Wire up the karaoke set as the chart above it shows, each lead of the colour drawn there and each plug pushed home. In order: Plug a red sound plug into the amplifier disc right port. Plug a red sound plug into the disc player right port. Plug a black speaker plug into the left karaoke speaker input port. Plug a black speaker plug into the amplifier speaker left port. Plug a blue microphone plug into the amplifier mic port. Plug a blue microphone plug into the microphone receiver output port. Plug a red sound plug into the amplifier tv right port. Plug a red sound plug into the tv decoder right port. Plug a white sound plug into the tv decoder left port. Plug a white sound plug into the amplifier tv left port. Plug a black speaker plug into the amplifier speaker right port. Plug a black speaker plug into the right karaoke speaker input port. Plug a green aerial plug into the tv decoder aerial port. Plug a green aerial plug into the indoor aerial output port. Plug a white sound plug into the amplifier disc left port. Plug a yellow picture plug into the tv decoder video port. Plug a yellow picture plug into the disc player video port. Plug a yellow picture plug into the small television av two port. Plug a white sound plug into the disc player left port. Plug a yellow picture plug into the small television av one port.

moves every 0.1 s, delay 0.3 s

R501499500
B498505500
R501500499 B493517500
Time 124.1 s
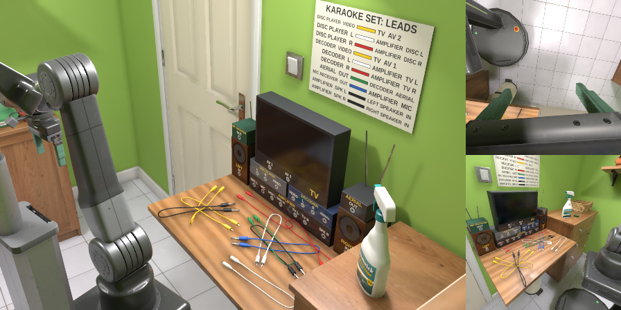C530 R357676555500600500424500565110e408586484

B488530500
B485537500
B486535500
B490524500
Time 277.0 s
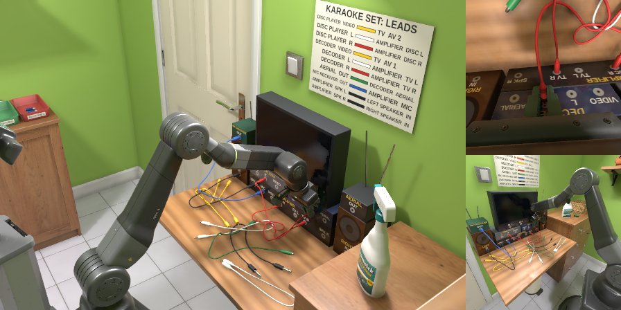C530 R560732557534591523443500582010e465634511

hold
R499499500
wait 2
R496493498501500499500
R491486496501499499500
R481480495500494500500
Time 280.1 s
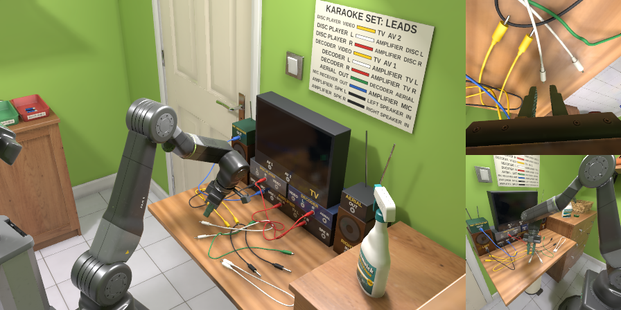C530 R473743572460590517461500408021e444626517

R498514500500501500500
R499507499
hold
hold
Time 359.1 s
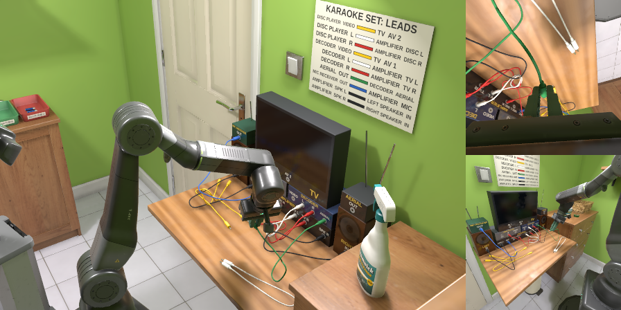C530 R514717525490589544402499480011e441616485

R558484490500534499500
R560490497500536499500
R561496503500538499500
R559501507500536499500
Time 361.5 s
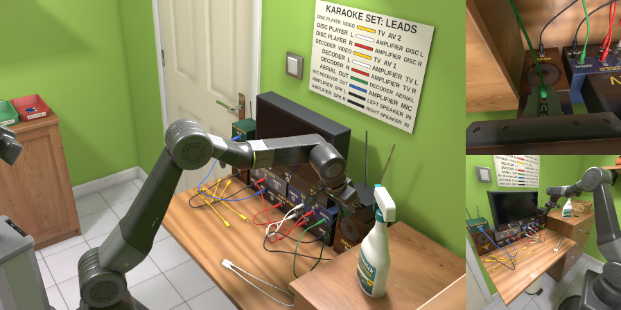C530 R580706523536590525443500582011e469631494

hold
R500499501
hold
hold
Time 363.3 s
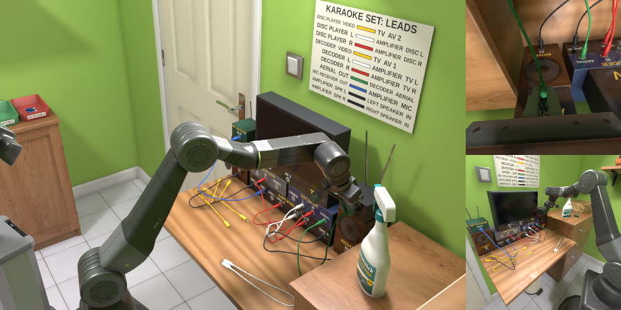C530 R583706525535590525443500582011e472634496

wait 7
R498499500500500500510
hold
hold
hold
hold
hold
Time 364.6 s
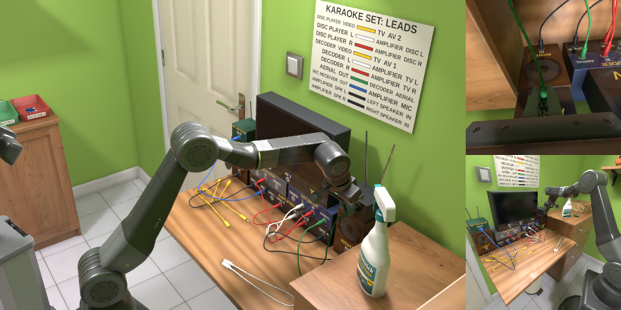C530 R583706525535590525443500582020e472634496

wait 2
R496492498500500499500
R492486496501499499500
R482481493501495499500
R471480492500490500500
R457487496499478500500
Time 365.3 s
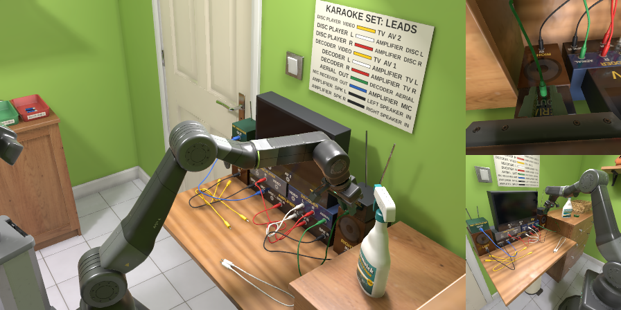C530 R582704525536590525443500582021e471633495

R445498500499467500500
R440505501500463501500
R439508501500462501500
R441515501500462500500
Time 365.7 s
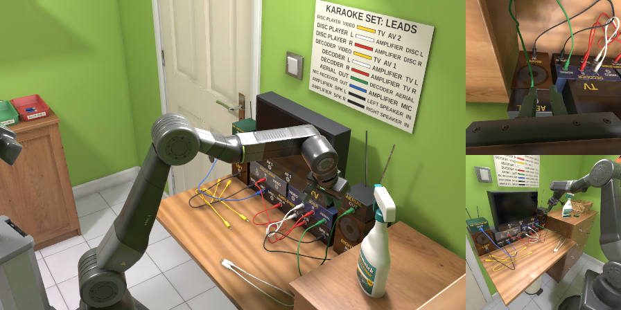C530 R564698522526590535419501559021e458623489

R442520501500463500500
R445526500500465501500
R447531499500467501500
R451535499500469501500
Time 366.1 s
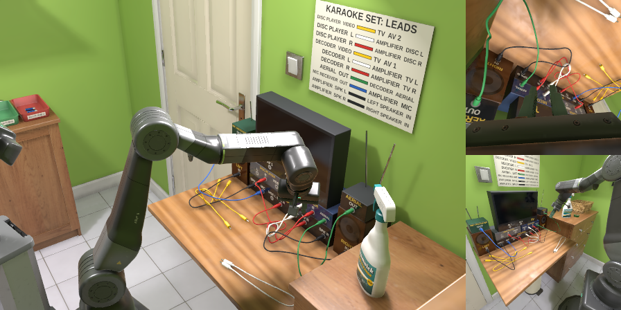C530 R538705523504590544400501506021e449619485

R453537499500470501500
R455539498499471500500
R457539497499473500500
R460536498500475500500
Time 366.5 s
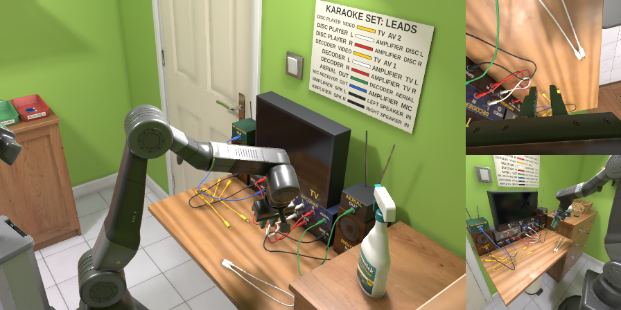C530 R516720522482590540409500459021e448618486

R465532498500478500500
R474523498500484500500
R483514498500489500500
R492507499
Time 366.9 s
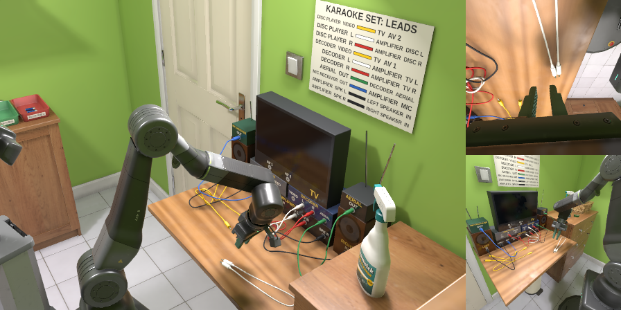C530 R499736521468590530431500427021e450620490

hold
hold
hold
R504508497496500496494
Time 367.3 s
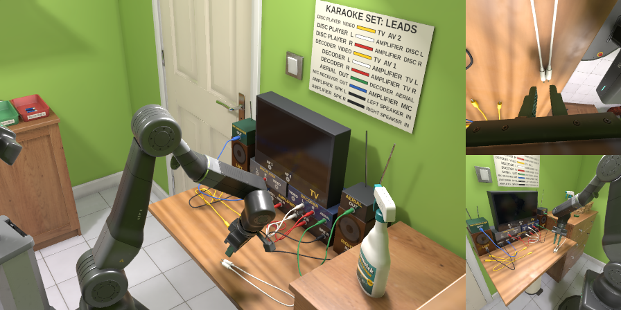C530 R494741521465590527439500421021e451621492

R509517493493499491489
R510523492492500489500
R509525493492500490500
R505521496495500493500
R501514498498500497500
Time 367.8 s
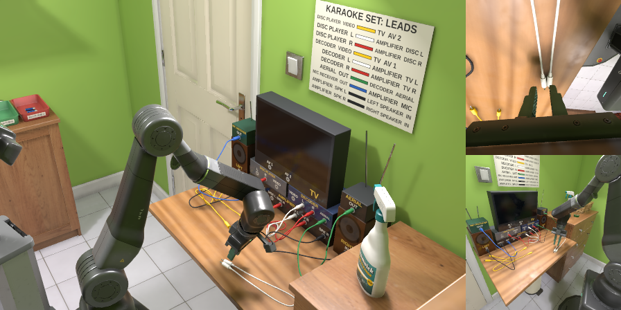C530 R497746519473594521439500421013e452622494

R500506499
hold
hold
R499499500500500500491
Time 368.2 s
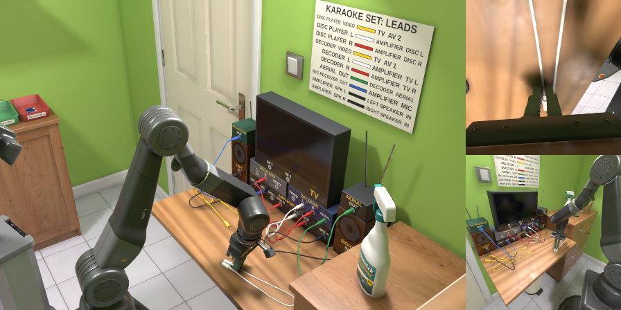C530 R499754517480597515439500421009e454623497

hold
hold
hold
hold
hold
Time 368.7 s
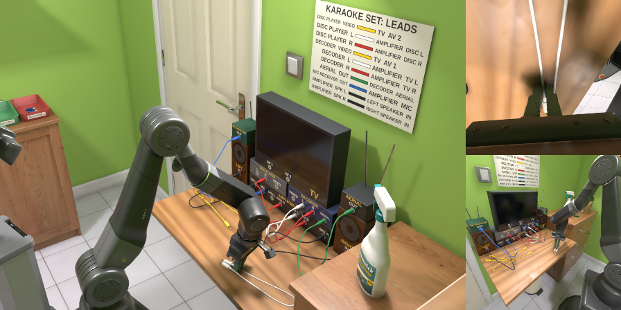C530 R499754517480597515439500421009e455623497

hold
hold
R501496505501504501500
R504493510502508501500
R506494513502511502500
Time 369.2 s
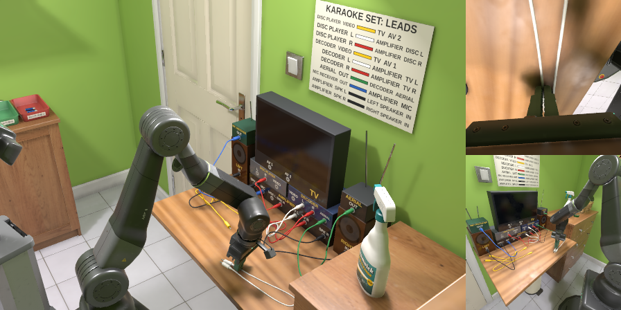C530 R499754517480597515439500421003e455623497

R507498515502513503500
R507503514503512503500
R506505511502509501518
R503503506501505500500
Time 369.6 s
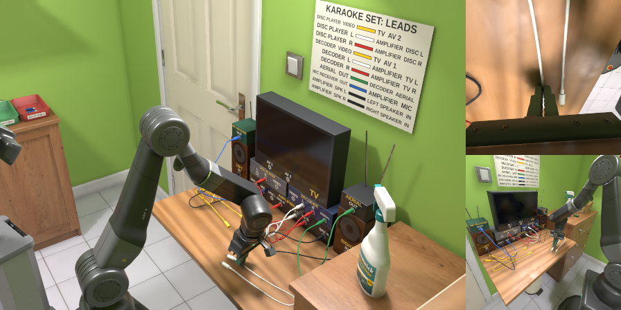C530 R502752523480596520427499431003e456624498

hold
hold
hold
hold
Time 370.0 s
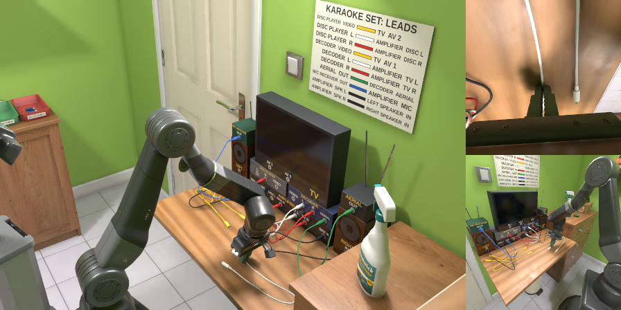C530 R504754526481595524422500438011e458625499

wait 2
R495500504503500502500
R492499509506500505500
R491498511507500506500
R490498512508500506500
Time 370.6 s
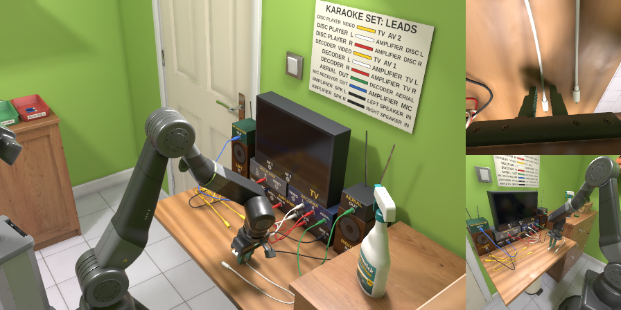C530 R504754526480595525422500438021e458625499

R489499511508500506500
R491499509507500505500
R495499505
hold
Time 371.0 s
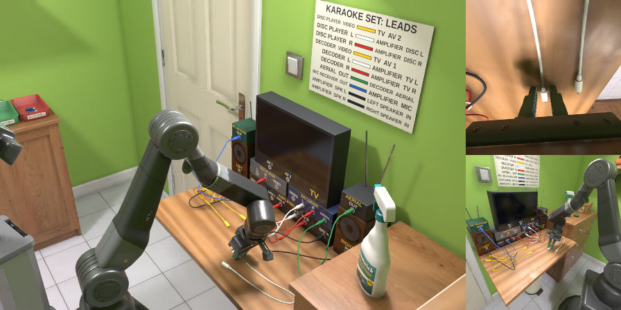C530 R499754532471589536422499438021e460627499

hold
R499499500500499500479
hold
hold
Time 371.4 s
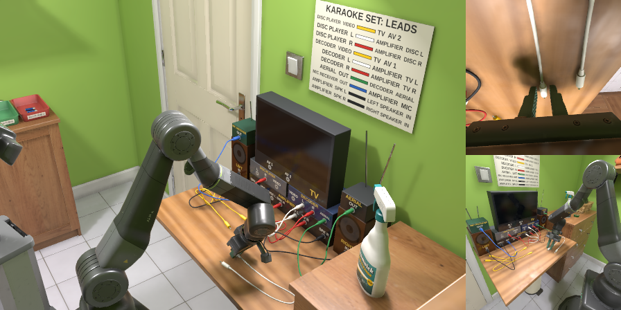C530 R498753533469587539422500438021e461627499

hold
hold
hold
hold
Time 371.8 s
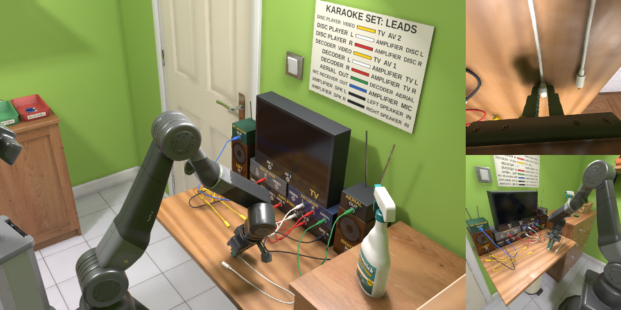C530 R498753533469587538422500437011e461627499

hold
R499491500
R498483502501502500500
R495478513500513500500
R492477525500524500500
R489482536500534500500
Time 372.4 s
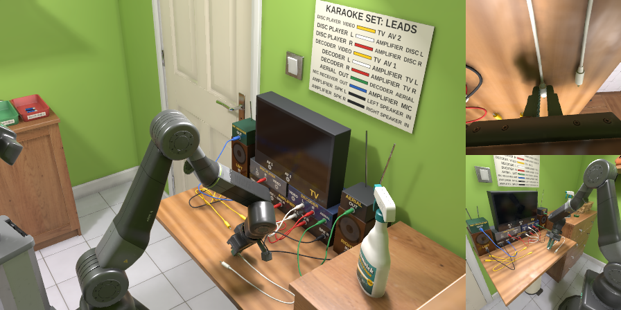C530 R498751534469587539422500438011e460627498

R488490542500540500500
R491494540500539500500
R494495536500536500500
R497497531500531499500
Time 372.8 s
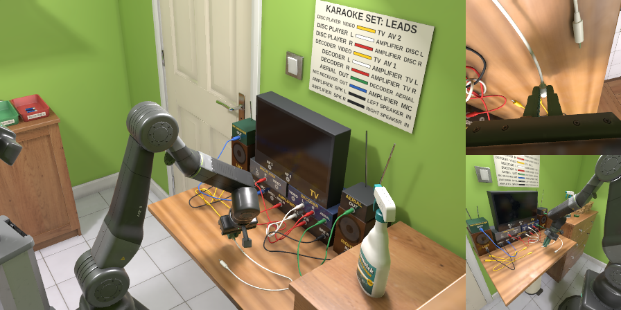C530 R495743546487587548403499475011e448620497

R500500526500525499500
R503501523500522500500
R505501521500521500500
R506501521501521500500
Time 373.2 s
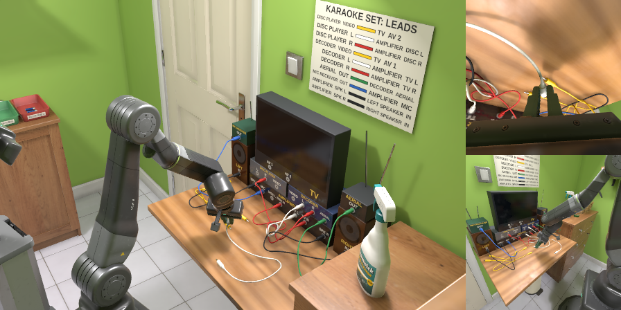C530 R492742561513587547403500525011e436618501

R510503523501521500500
R515506524500520500500
R517507524500520500500
R521506525501519499500
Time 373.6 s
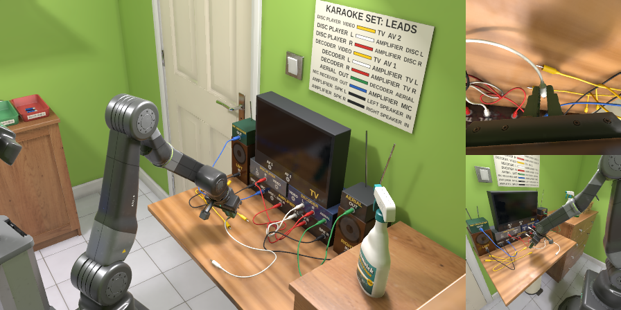C530 R495742571526587541416500555011e434619508

R527505527501517499500
R531505525501513500500
R530503520
R528501517500502500500
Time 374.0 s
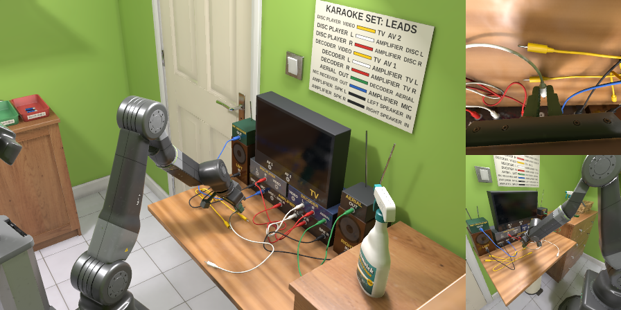C530 R504746583537587531435500576011e438625520

R527501516
R524501513
R518499510
R510498507
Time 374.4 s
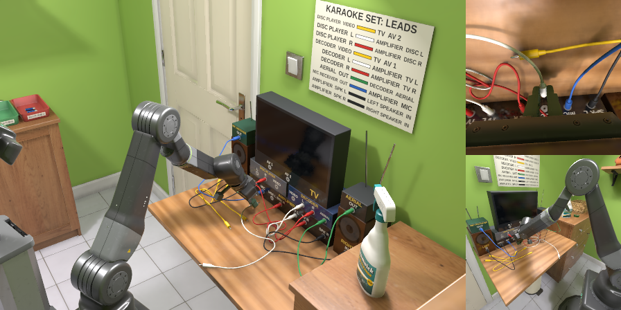C530 R518747594540587528443500582011e446634530

R504499503
hold
hold
hold
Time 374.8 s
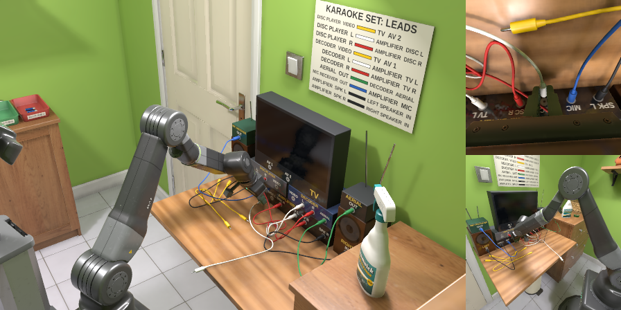C530 R524747597540587528443500582011e449637532

hold
hold
hold
hold
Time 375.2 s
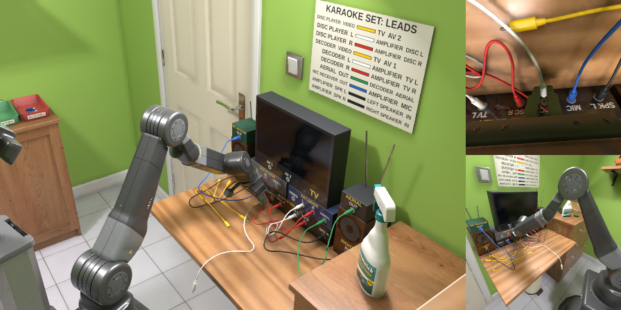C530 R524748597540587528443500582011e449637532

hold
hold
hold
hold
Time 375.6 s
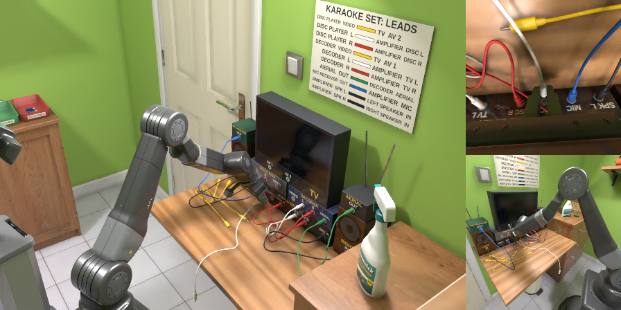C530 R524748597540587528443500582011e449637532

hold
hold
hold
R503499501
